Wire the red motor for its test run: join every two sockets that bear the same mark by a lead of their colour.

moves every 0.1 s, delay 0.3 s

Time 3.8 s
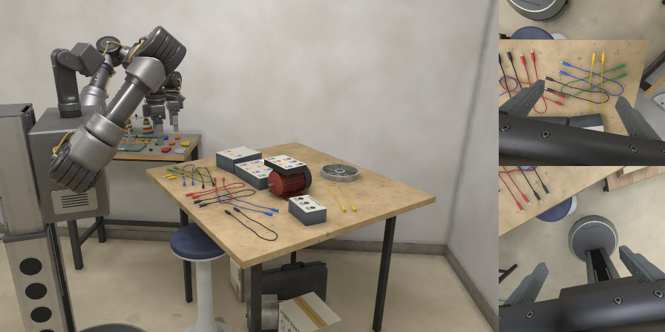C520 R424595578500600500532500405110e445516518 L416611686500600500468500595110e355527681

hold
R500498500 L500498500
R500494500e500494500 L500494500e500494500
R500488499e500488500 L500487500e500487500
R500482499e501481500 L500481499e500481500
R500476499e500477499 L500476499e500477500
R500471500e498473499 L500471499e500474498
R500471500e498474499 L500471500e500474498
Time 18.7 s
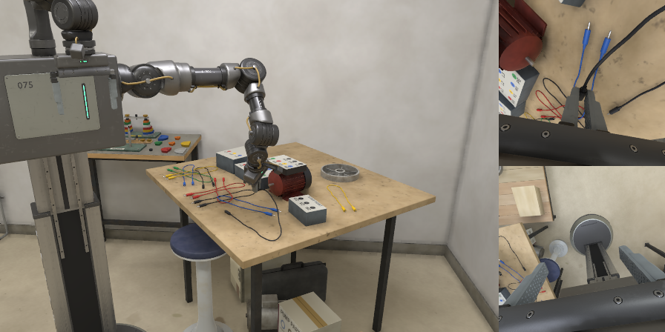C520 R406549481500600500415500448110e352471447 L511650601503587549452544424010e502543605

L524489493496492482500
L525489493496492482500
L525489493495492481500
L525490493494492481500
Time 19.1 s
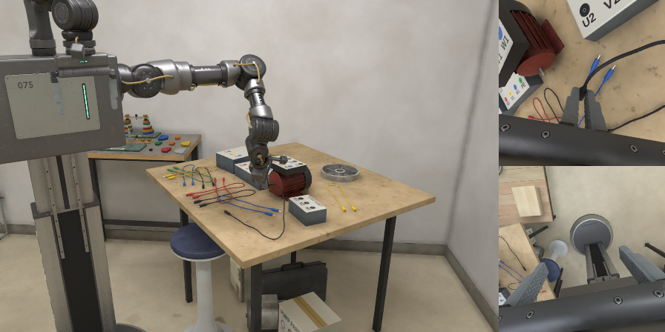C520 R407549481500600500415500448110e352471447 L520646599520586547473551418010e502540605

L525490493494493482500
L525491493494493482500
L525491493493493482500
L525492493492493482500
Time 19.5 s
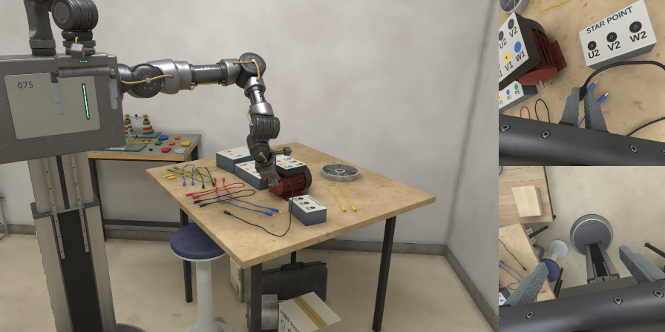C520 R407549481500600500415500448110e352471447 L530642597535582545495550413010e502539605

L525492494491494483500
L525493493490494483500
L525494493490494483500
L525496492490495483500
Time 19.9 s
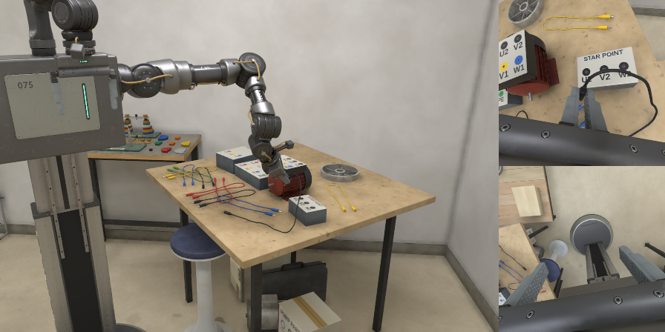C520 R407549481500600500415500448110e352471447 L540638594550576542515540410010e502539605

L525499492489495483500
L526503492488496483500
L525509492488496485500
L519518495492497489500
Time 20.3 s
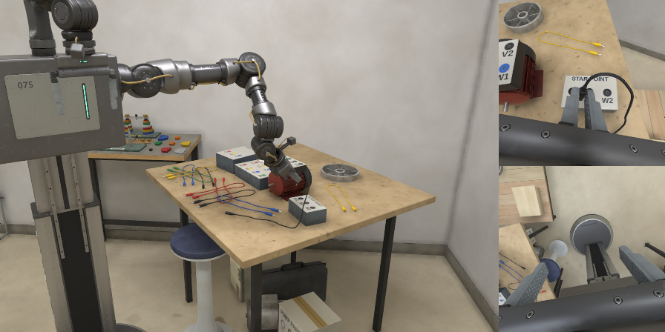C520 R407549481500600500415500448110e352471447 L550636591563568537530523407010e502539605

L512525497495498493500
L505520498
hold
L499501500500501500500
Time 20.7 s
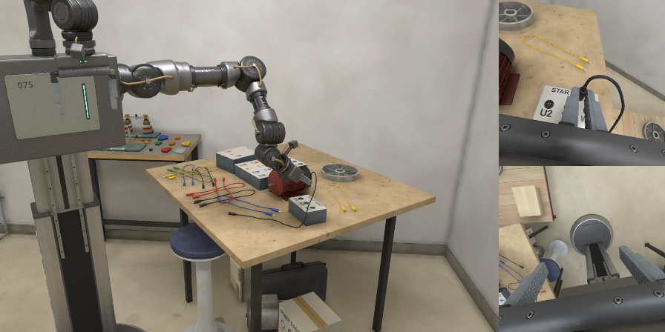C520 R407549481500600500415500448110e352471447 L559640589574559532538503408010e502543605

L498499500
hold
hold
hold
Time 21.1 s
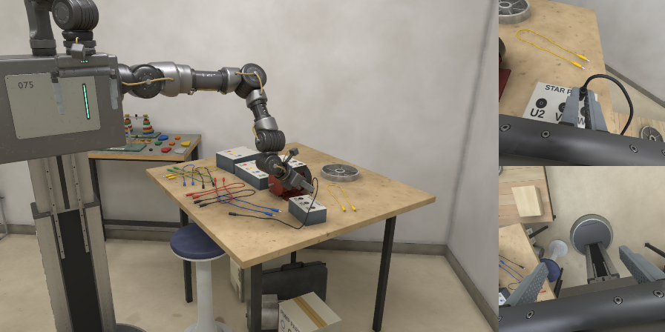C520 R407549481500600500415500448110e352471447 L561645588576557532538500408010e502547605

L497505505
L493508510
L490510513
L491509512
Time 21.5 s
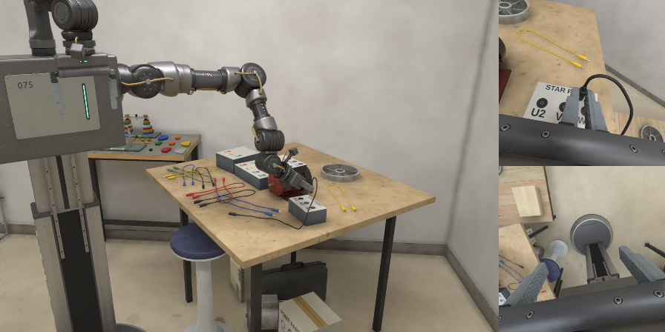C520 R407549481500600500415500448110e352471447 L561645588576557531538500407010e502547605

L494510508
L498510503
L500511500
L500510500
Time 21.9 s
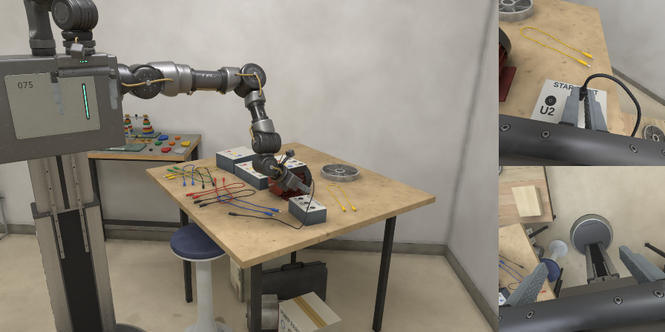C520 R407549481500600500415500448110e352471447 L558648593576557531538500407010e502547605

L500508500
L501506500
L501505500
L501506500
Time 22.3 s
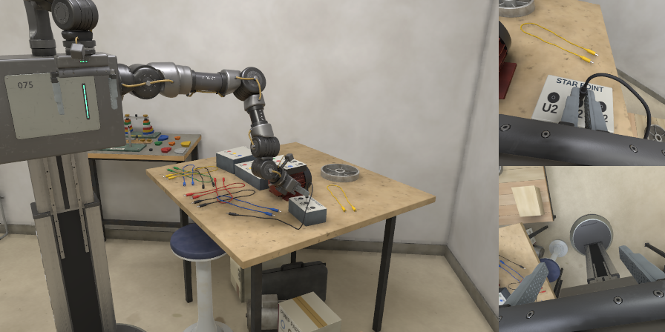C520 R407549481500600500415500448110e352471447 L557652593576558531538500408010e502551605

L500508500
L500512499499500500500
L500516499
L500519499
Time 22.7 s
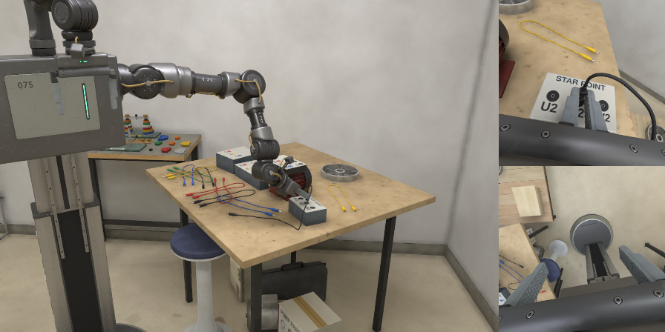C520 R407549481500600500415500448110e352471447 L558654593576557531538500408010e501553605

L500518499
hold
hold
hold
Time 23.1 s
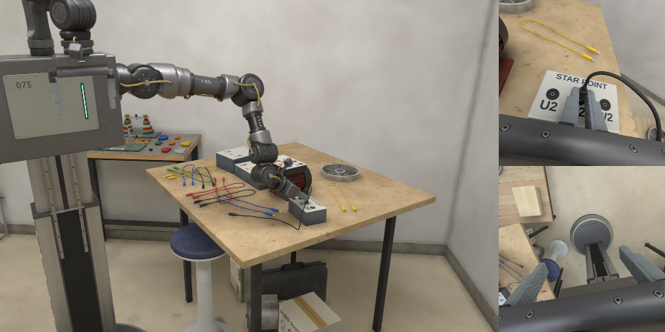C520 R405549481501600500415501448110e352471447 L558657594577555532539499408010e501557605

hold
hold
hold
L500507500
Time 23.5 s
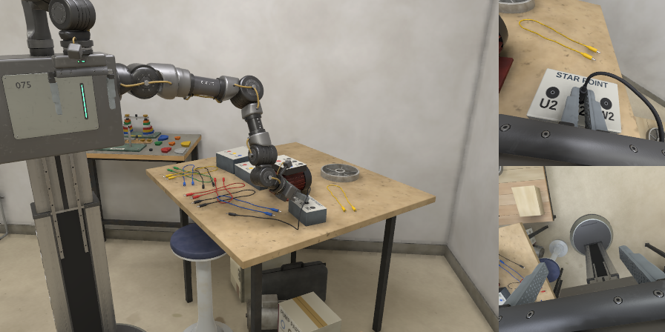C520 R405549481501600500415501448110e352471447 L557658593577554532539500408010e501558605

L500501499499501504516
L501500499
L501500499499500502500
hold
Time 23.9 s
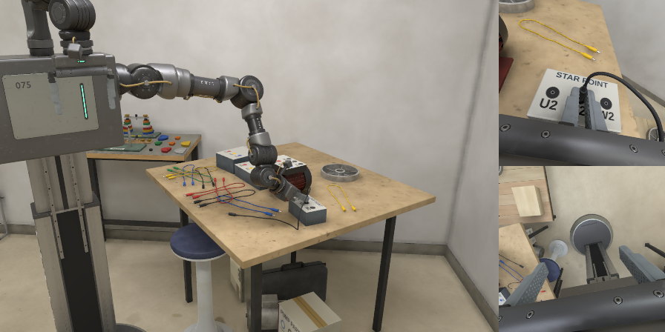C520 R406549481501600500415500448110e352471447 L557658593577555532538500408010e501558605

L496495499
L487485496500500502500
L477474494501501504500
L467470494502502510500
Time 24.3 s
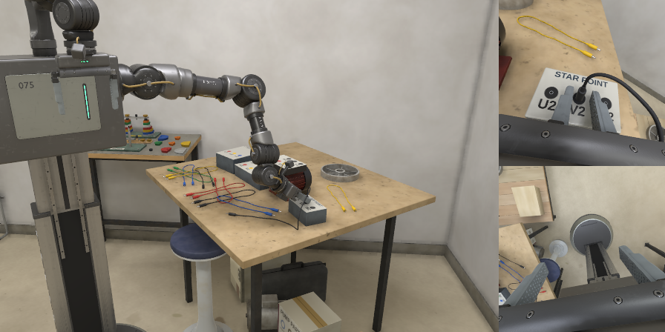C520 R407549481500600500415500448110e352471447 L558658593576557531538500408026e501556605

L460473496504503516503
L460480499504504519500
L463488501504505520500
L466495503504505521500
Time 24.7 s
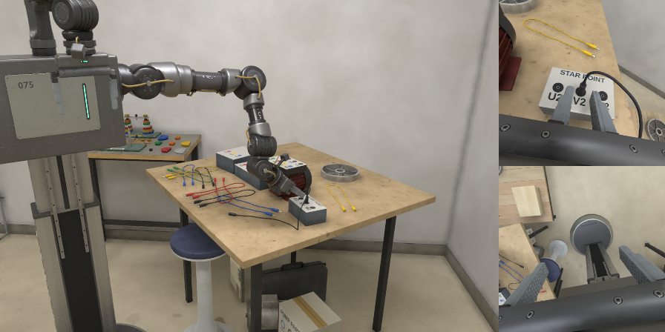C520 R407549481500600500415500448110e352471447 L550650591573561531537503407026e502547605

L468499503503506522500
L468501503502506521500
L468502503502506521500
L467503503501507521500
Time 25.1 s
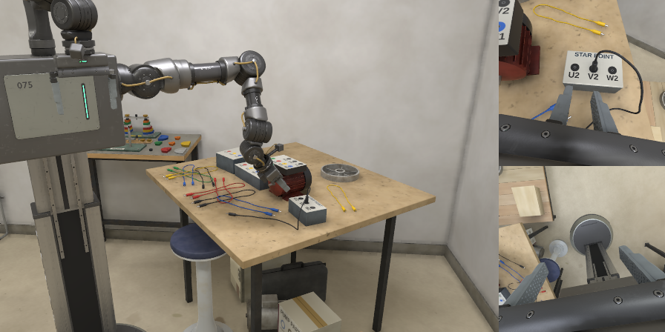C520 R406549481500600500415500448110e352471447 L536645591557577530528516405029e502536606

L469503503500507520500
L468505504499508520500
L469506504499508520500
L469506503498508520500
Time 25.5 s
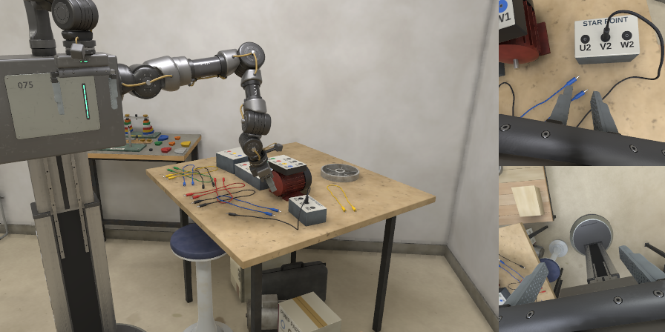C520 R407549481500600500415500448110e352471447 L524645592536589528514524404029e501529606

L469506503498507520500
L468507503497508520500
L468509504496508519500
L467510504495508519500
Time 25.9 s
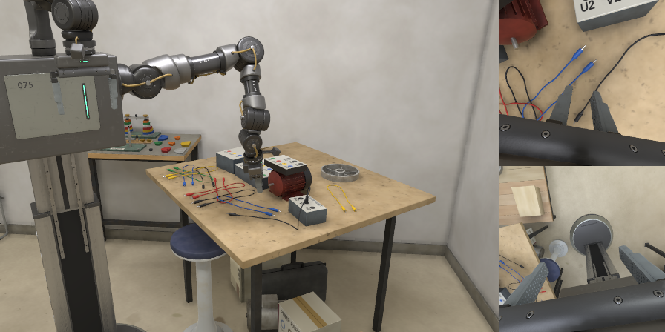C520 R407549481500600500415500448110e352471447 L511647594514596524497524403029e500525606

L467512503494508519500
L466515503494508519500
L467519504494508518500
L472525503495506514500
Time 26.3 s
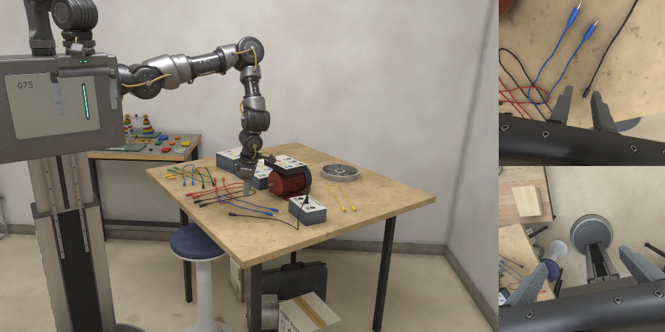C520 R407549481500600500415500448110e352471447 L499651595491598519481517403029e500525606

L480527502496504510500
L489520501
hold
hold
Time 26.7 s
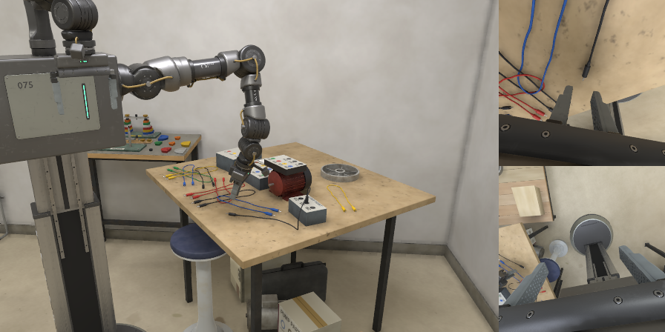C520 R407549481500600500415500448110e352471447 L486658596470595513469503405029e501533606

hold
hold
hold
L503506500502501506500
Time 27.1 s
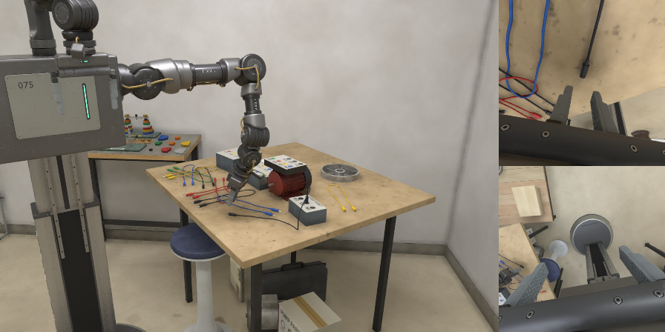C520 R407549481500600500415500448110e352471447 L484663596466593512467500405029e502538606

L505512500504501512500
L506519498506500516500
L505522498506500516500
L503523497504500511500
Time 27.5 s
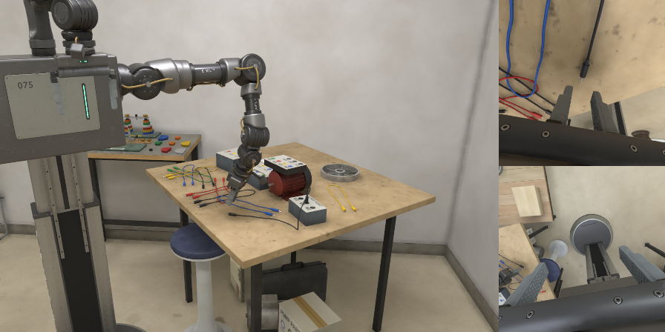C520 R406549481500600500415500448110e352471447 L484663597464593513467500406029e502539606

L501521498
L499514500501500501500
hold
hold
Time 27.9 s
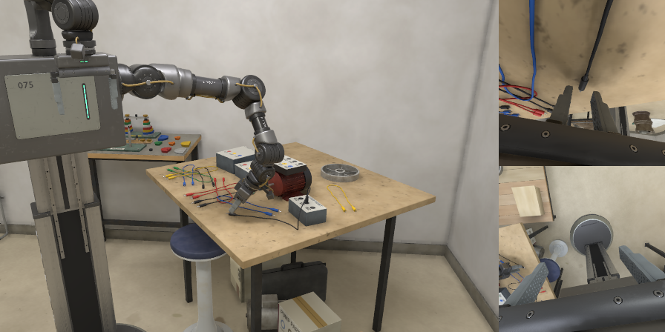C520 R407549481500600500415500448110e352471447 L486671596447583518467499406029e501559604

L500499500500501500471
hold
L500500500500500500500
L500500500
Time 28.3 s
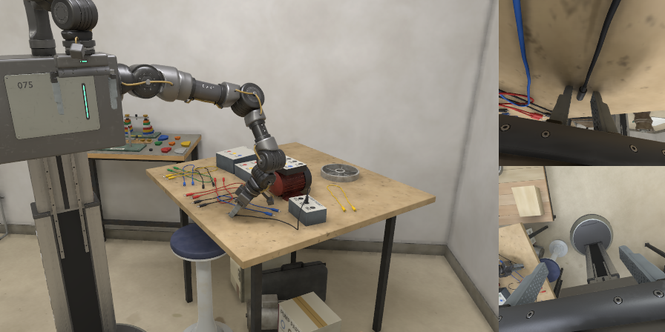C520 R406549481500600500415500448110e352471447 L486675596446582519467500406029e501564603

hold
hold
L500497500
L503483501501500498500
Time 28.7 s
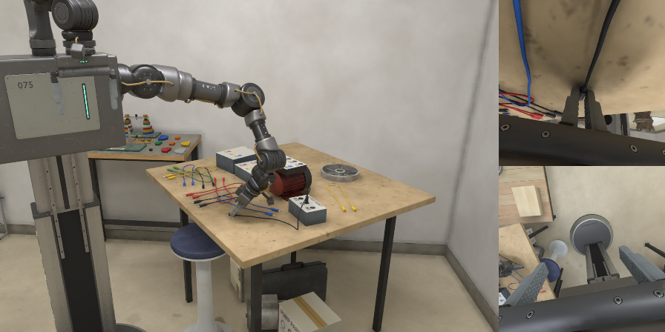C520 R407549481500600500415500448110e352471447 L486675596446582519467500406010e501564603

L507466504502499494500
L514453509503498489500
L520450513504497484500
L525453516505496482500
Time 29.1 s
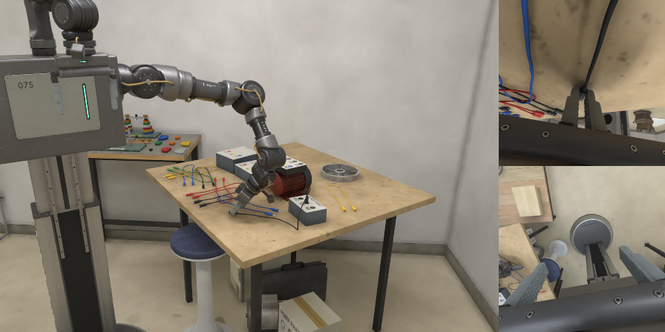C520 R407549481500600500415500448110e352471447 L487671596447583520467501406010e501562603

L528458518505495481500e494440503
L531462519504495480500e490447504
L533466520503495480500
L534467521503495480500
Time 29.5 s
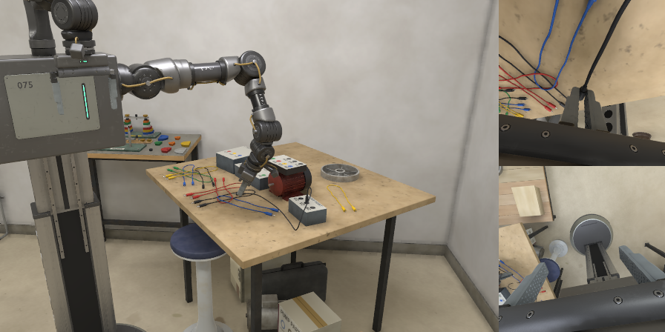C520 R406549481500600500415500448110e352471447 L495653601465591523472513405010e502537606

L535468522502495480500
L536469522502495480500
L537470523501495479500
L539471523501495479500
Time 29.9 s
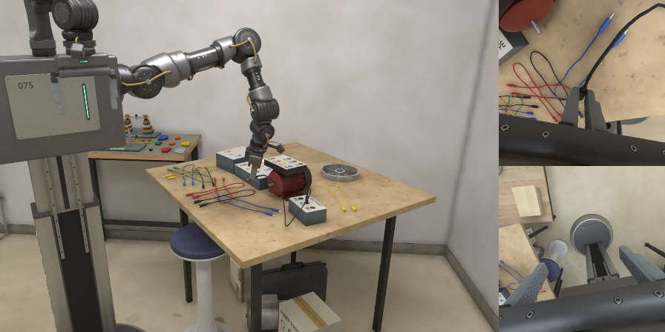C520 R407549481500600500415500448110e352471447 L508640609488596526484524404010e498517607

L540471525500496479500
L542472525500496479500
L542472526499496480500
L543473526498495479500
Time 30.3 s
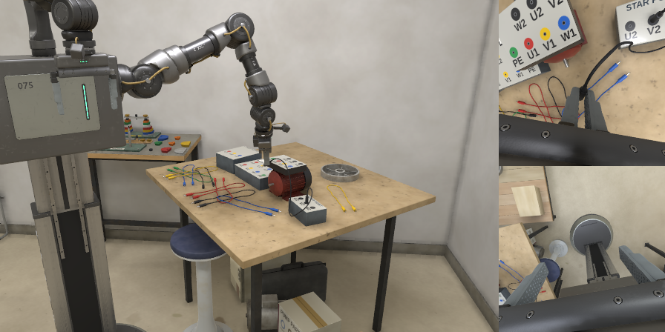C520 R407549481500600500415500448110e352471447 L522628618513595527498528404010e492505609

L543474526497496480500
L545475528497496479500
L547475529497497479500
L547477529496497479500
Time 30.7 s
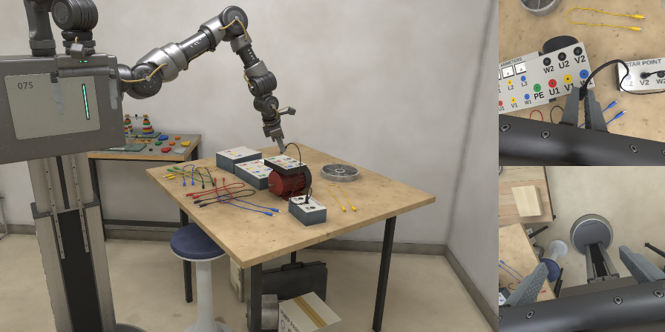C520 R407549481500600500415500448110e352471447 L538618628536589527511525404010e486499612

L547479528496497480500
L546483528495497480500
L542488525495498480500
L525503515495499481500
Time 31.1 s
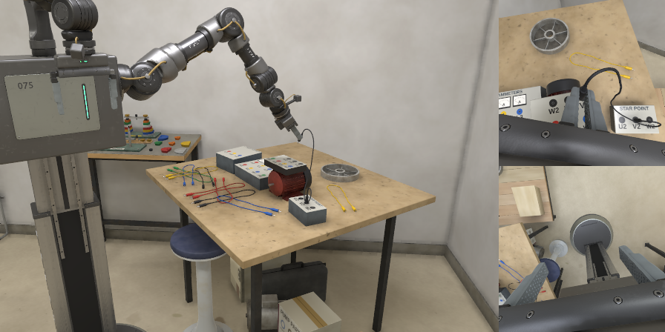C520 R407549481500600500415500448110e352471447 L556608640558577526521516404010e482500617

L505518502495499484500
L482530487496499490500
L468532479
L466531478500500499500
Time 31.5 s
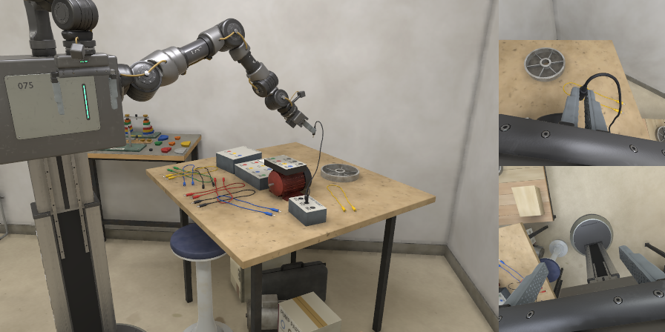C520 R407549481500600500415500448110e352471447 L570606648575562523526504404010e482509622

L473527483
L485518491
L495508497
hold
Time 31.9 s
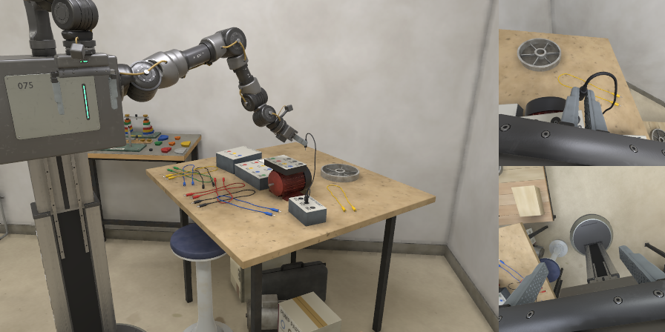C520 R406549481500600500415500448110e352471447 L559618641579557522527500404010e484516624

hold
hold
hold
hold
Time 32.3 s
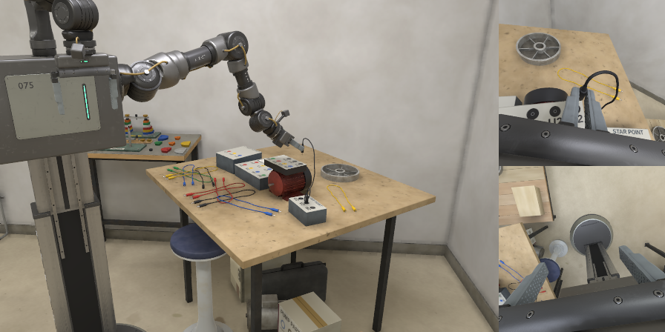C520 R407549481500600500415500448110e352471447 L557621640579558522527500404010e485518623

L500499500
hold
hold
hold
L497500498
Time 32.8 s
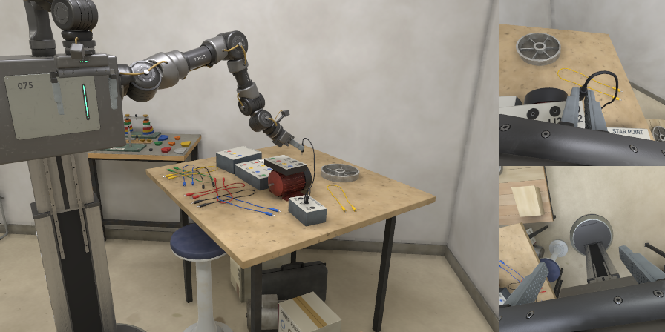C520 R407549481500600500415500448110e352471447 L557621640579558522527500404010e485518623

L495500496
L495500497
hold
hold
hold
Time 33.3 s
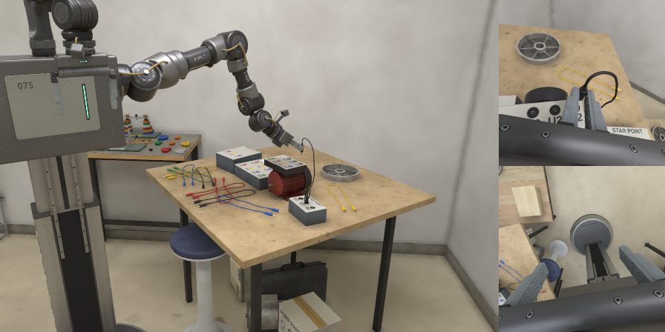C520 R407549481500600500415500448110e352471447 L556621639579558522527500404010e485518623

L500512501
L500523503
L500525502
L501517501
L501511500
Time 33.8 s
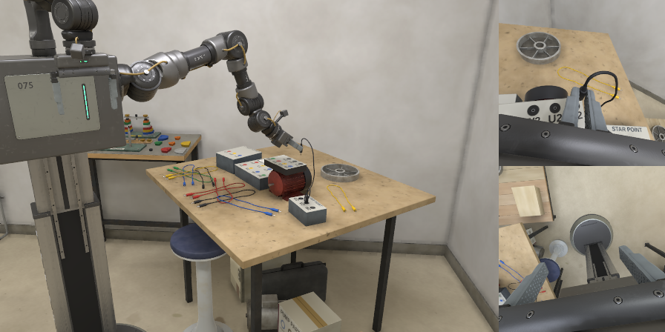C520 R406549481500600500415500448110e352471447 L556622639579558522527500404010e486518623

L501508500
L500506500
L500505500
hold
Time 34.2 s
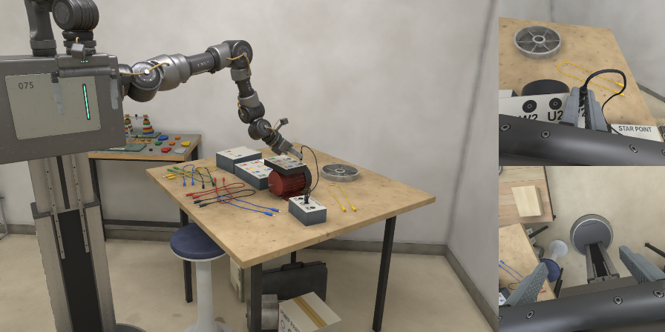C520 R407549481500600500415500448110e352471447 L556630639579558522527500404010e489526621

hold
hold
L499506500
L500511500
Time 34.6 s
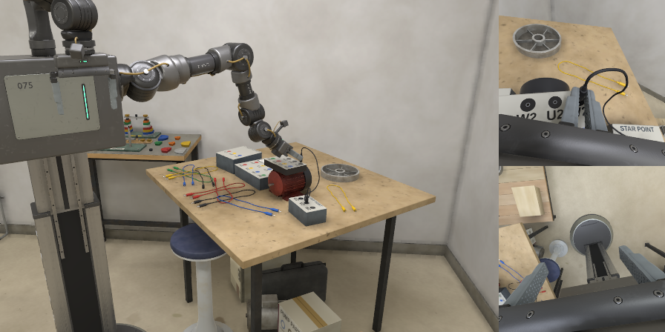C520 R406549481500600500415500448110e352471447 L556632639579557522527500404010e491528620

L500514500
L500514499
L500513499
hold
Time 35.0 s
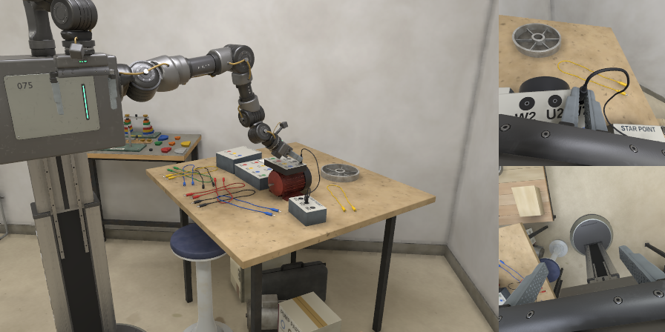C520 R406549481500600500415500448110e352471447 L556633639579557522527500404010e491529620

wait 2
L500505500
L500500499499500503516
L500499499
hold
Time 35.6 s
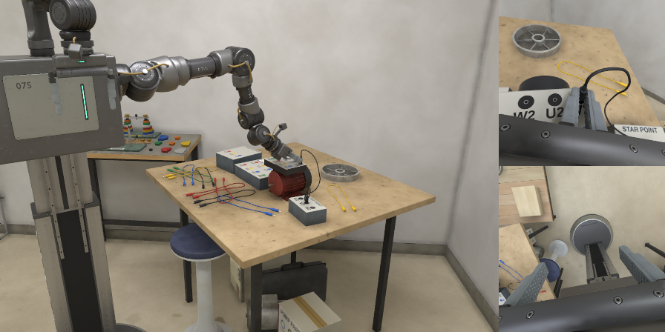C520 R406549481500600500415500448110e352471447 L556634639580555523527500404010e493532619

hold
L497496499
L490485497e490485509
L481472495
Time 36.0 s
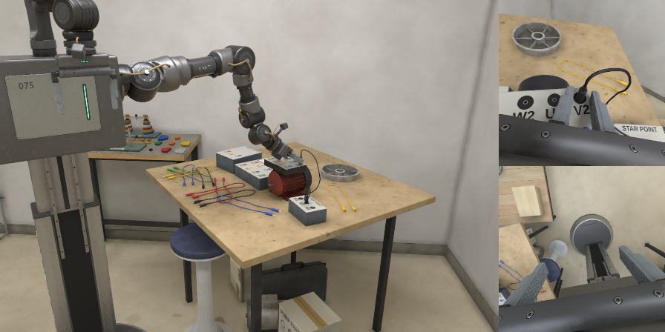C520 R407549481500600500415500448110e352471447 L556634639579557522527500404026e492530620

L476459494
L476453492500500500503
L486455491
L497464490
